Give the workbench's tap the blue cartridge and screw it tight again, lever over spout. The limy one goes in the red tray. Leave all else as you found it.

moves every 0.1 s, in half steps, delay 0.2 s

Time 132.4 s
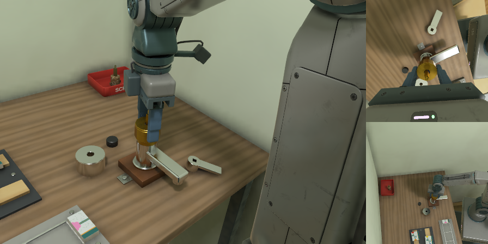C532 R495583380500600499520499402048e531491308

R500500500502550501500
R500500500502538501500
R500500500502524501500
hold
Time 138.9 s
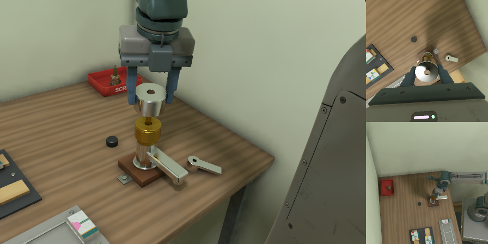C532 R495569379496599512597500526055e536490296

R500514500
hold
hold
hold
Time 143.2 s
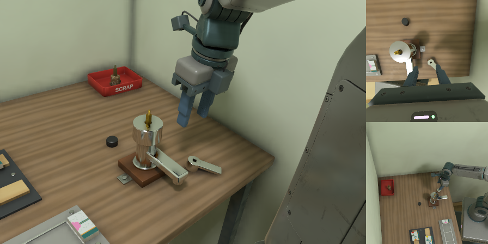C532 R517581384489599508562500579045e537490299

R501554498507440511500
R498534499504452508500
R498518499502468507500
R500506500500484503500
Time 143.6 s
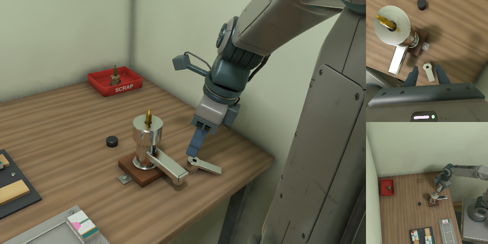C532 R519595384478597505522500597045e536491307

hold
hold
hold
R500514500500498500500
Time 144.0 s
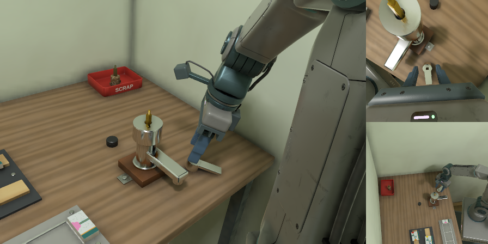C532 R519596384476597503512500599045e536491308

R503528500500496500500
R503538500
R502536501
R500530500
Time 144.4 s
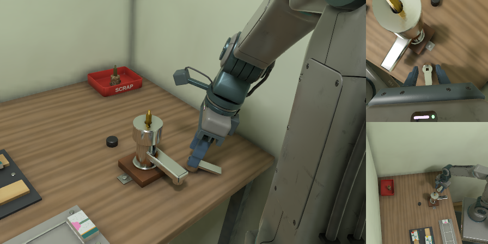C532 R519601384476597502510500599045e535491311

R500520500
hold
R500502500
hold
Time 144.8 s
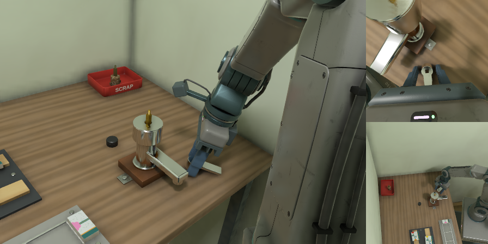C532 R519605383476597502510500599045e534492314

R500500500500500500460
R500500500500500500460
R500500500500500500463
hold
hold
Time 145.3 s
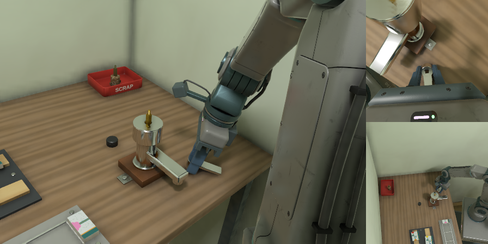C532 R519605384476597502510500599027e534492314

hold
R500488500
R500472500
R496440499500510497500
R488410498498520493500
R475392496497534487500
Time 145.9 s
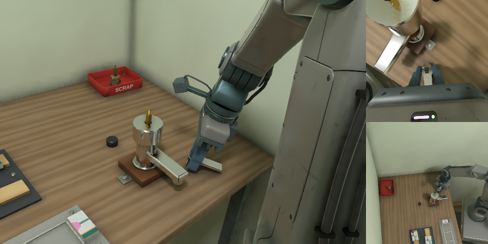C532 R519600384476597503512500599027e535491310

R465390495497542485500
R449396493494546485500
R436406490491548485500
R428424488490548487500
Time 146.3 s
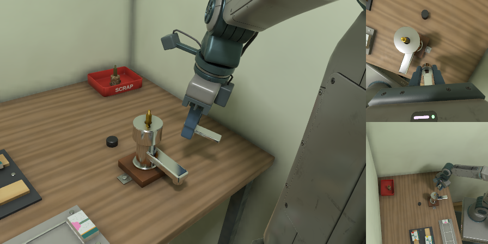C532 R512578383487599506538500592027e537490298

R428444488490548487500
R439476489490540490500
R454504494493530492500
R474520497495516496500
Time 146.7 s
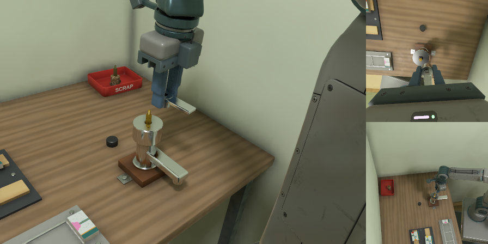C532 R498566380498600502565500576027e535490301

R491520498
R500514500
hold
R500500500
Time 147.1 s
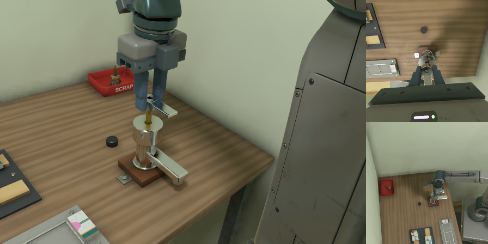C532 R495570380500600500570500571027e533491303

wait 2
R500504500
R500508500
R500512500
R500512500
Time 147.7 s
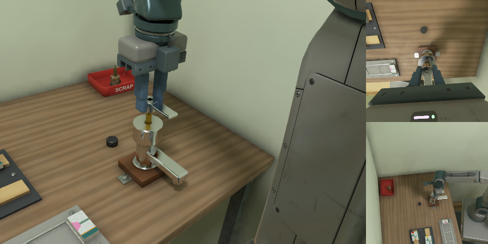C532 R495570380500600500570500571027e533491304

R500512500
R500512500
R500512500
R500512500
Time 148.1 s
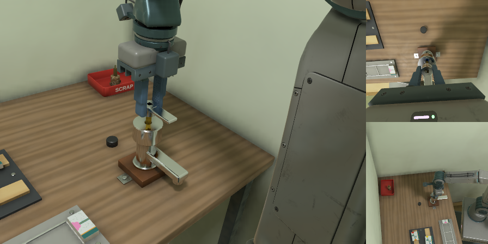C532 R495573380500600500570500571027e533491304

R500512500
R500512500
R500512500
R500512500
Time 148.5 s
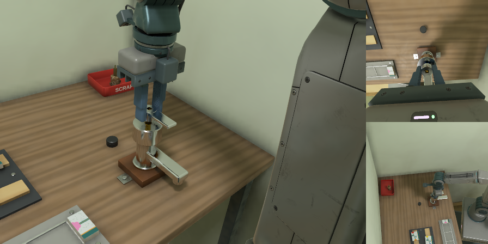C532 R495575380500600500570500571027e533491305

R500510500
hold
hold
R500502500500502500517
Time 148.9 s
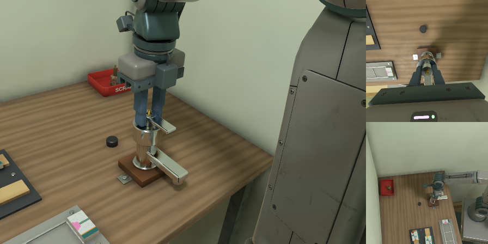C532 R495577380500600500570500571027e532491305

hold
hold
hold
R500496500
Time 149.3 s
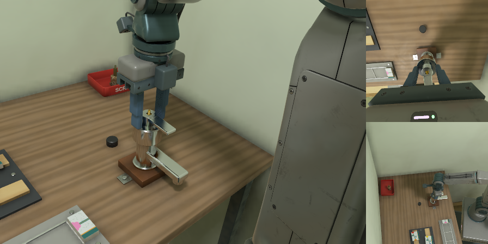C532 R495578380500600500571500570044e532491305

R500482500
R499466502502498501500
R490464510500490500500
R474474523500482500495
R455502540500470500500
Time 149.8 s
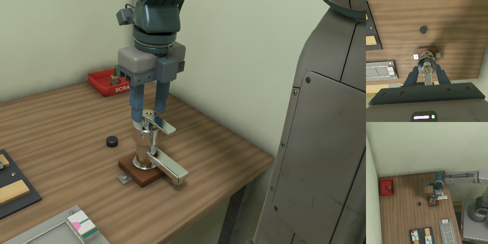C532 R494572381500600500569500572044e533491305

R440530552500460500500
R436556557500454500500
R439570553500454500500
R452576541501454498500
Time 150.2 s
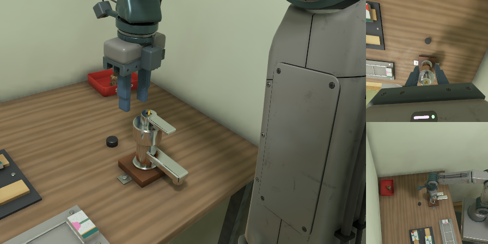C532 R483577390500600500549500587039e526493317

R464578532503454500500
R476570520502456501500
R487558513502456501500
R495540506500462500500
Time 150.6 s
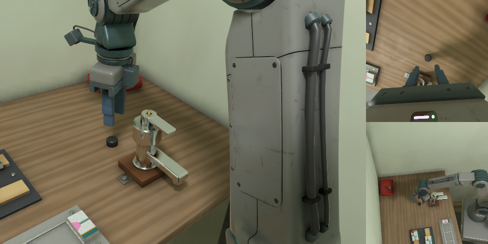C532 R475592397500600500519500598039e520498330

R499526502500472500500
R500512500500484500500
hold
hold
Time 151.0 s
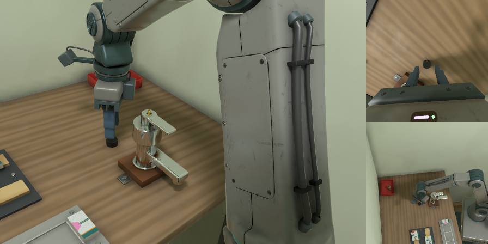C532 R475598398500600500497500600039e519499333

hold
R502510501500506500500
R502524501500508500500
R500534500500506500500
R501534498
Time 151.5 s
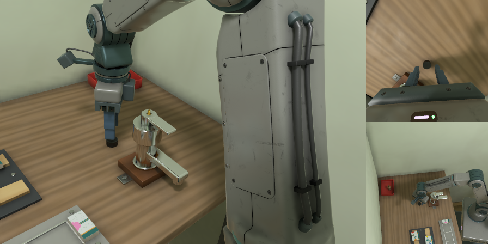C532 R475600398500600500499500600039e518500334

R500526500
R500516500
R500508500
hold
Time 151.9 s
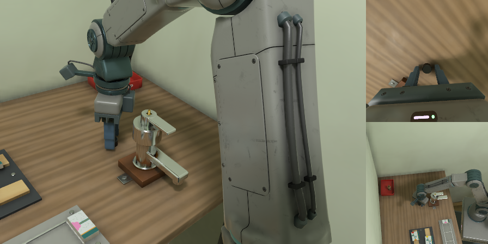C532 R475606398500600500501500600039e517501336

hold
R500498500500502500460
hold
hold
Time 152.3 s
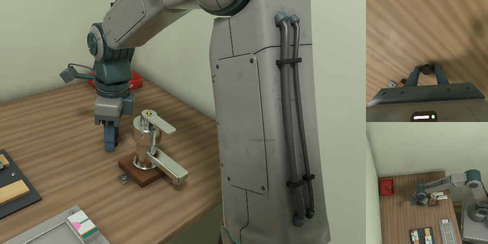C532 R475606398500600500501500600039e517501336

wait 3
R500488500
R501474498500496500500
R504446498500482500500
R508424493500464500500
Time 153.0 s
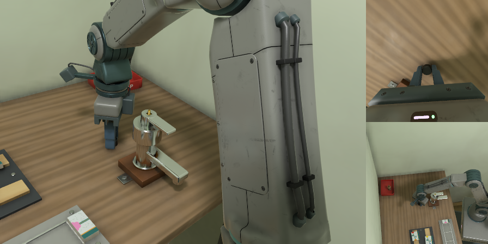C532 R475605398500600500501500600024e518500335

R514408489500440500500
R522406479500424500500
R531408474500416500500
R539412465501416498500
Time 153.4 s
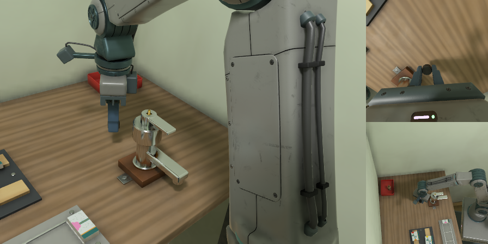C532 R477589396500600500471500596024e523496327

R547420458501414498500
R550430453501414498500
R551446456498414499500
R548462459498416499500
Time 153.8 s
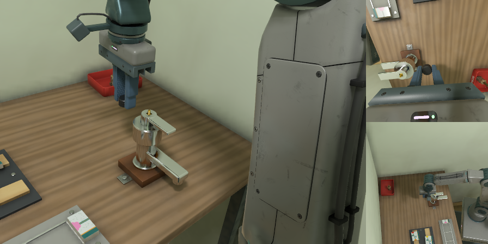C532 R485572389500600501422499563024e530492313

R539488467498430499500
R527508476500448500500
R514520489501470498500
R505520497
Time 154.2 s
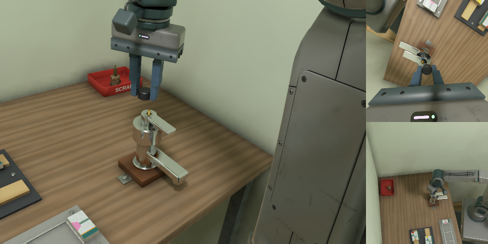C532 R494566381500600500401500514024e533491303

R501512498
R500506500
hold
hold
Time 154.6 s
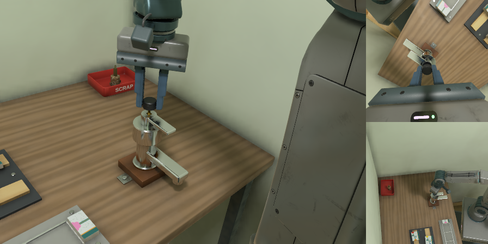C532 R495569380500600500400500506024e533490303

R500502500
R500506500
R500510500
R500510500
R500510500
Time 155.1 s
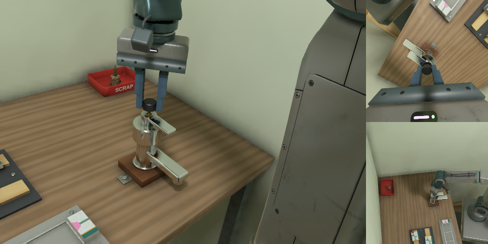C532 R495570380500600501400500506024e533491303

R500508500
R500506500
hold
hold
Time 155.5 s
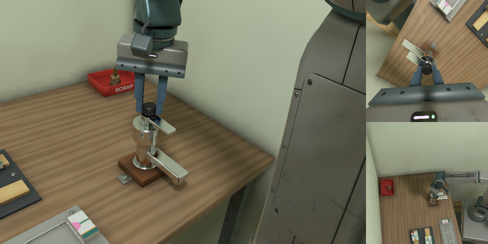C532 R495572380500600500400500506025e533491303

R500502500500510500500
R499502502499522502500
R499502502499538502500
R499502502499554502500
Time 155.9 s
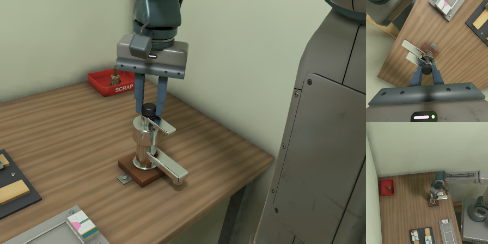C532 R495572380500600500401500512024e533491303

R499502502500580500500
R499502502499604502500
R499502502500616503500
R500502500500618503500
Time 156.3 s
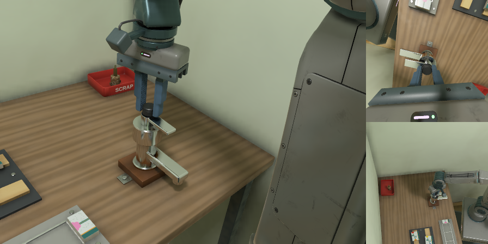C532 R495572380500600500420500560024e533491304

R502502501499618502500
R502502501499618502500
R500502500500618500500
R500502500500618500500
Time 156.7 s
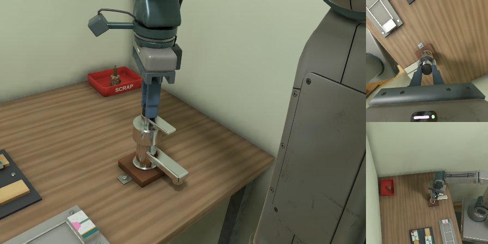C532 R495572380500600500490500600024e533491304

R500502500499618502500
R500502500499618502500
R500502500499618502500
R500502500499618502500
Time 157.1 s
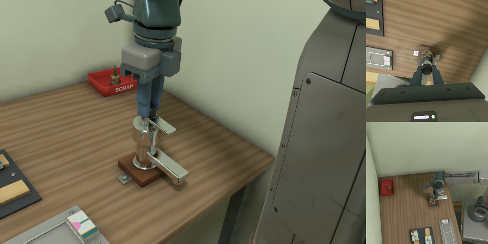C532 R495572380500600500566500575024e533491304

R500502500500618503500
R500502500500618503500
R500502500500616503500
R500502500499616502500
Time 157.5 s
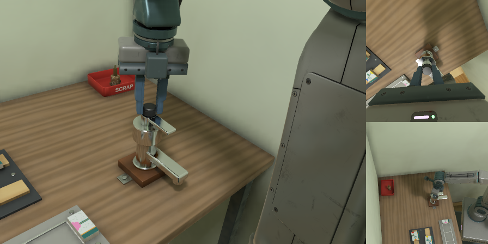C532 R495572380501600501600499502024e533491304

R500502500499618504500
R498502499499618504500
R498502499500618503500
R498502499500618503500
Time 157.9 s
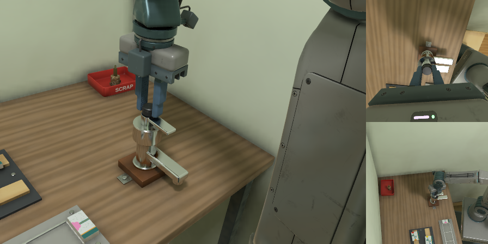C532 R495572380500600500570500428024e533491304

R498502499500618503500
R500502500500618503500
R499502502499618502500
R499502502499610502500
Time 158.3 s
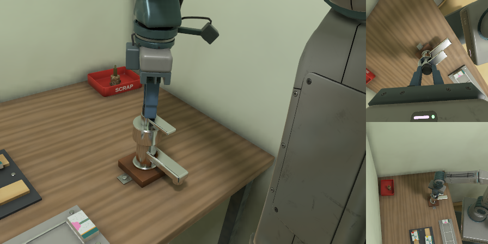C532 R495572380500600500495500400024e533491304

R499502502500572500500
hold
hold
hold
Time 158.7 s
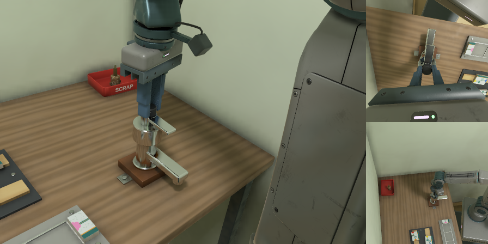C532 R495572380500600500445500416024e533491304

R499502502500488500510
R499502502500472500508
R499502502500438500500
R500500500500408500500
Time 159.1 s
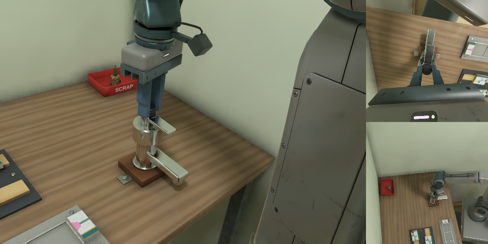C532 R495572380500600500452500412034e533491304

R500498500500392500500
R500500500500390500500
R500500500501388498500
R500500500501388498500
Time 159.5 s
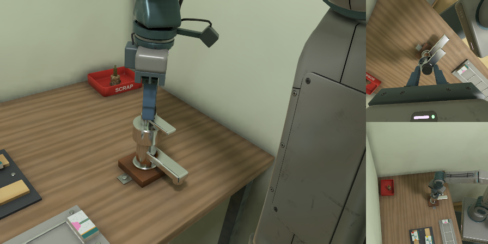C532 R495572380500600500519500402033e533491304

R500498500500388500500
R500500500500390500500
R500500500500390500500
R501500498501388498500
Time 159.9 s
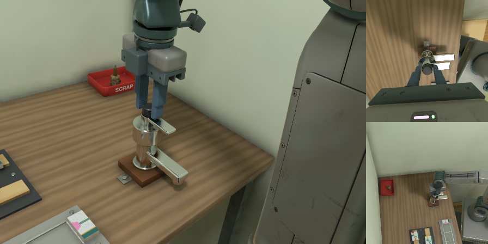C532 R495572380500600500583500444032e533491304

R500500500501388498500
R500500500501390498500
R500498500500390500500
R500498500500388500500
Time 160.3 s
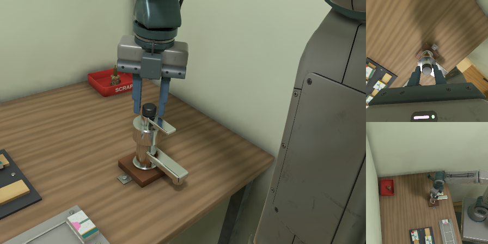C532 R495572380500600500598500518032e533491304

R500500500501388498500
R500500500501388498500
R500500500501390498500
R500500500501390498500
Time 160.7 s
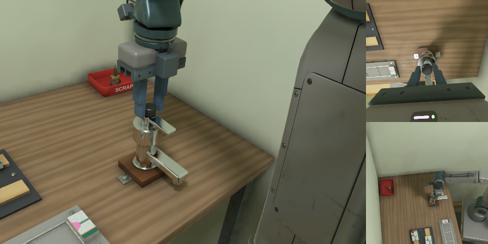C532 R495572380500600500557500582032e533491304

R500500500501388498500
R500500500500388500500
R500500500500390500500
R500500500501390498500
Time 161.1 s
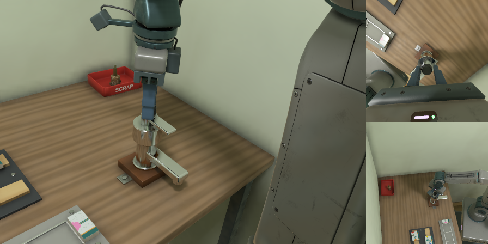C532 R495572380500600500483500598032e533491304

R500500500501388498500
R502498501501388498500
R502500501501390498500
R500500500501394498500
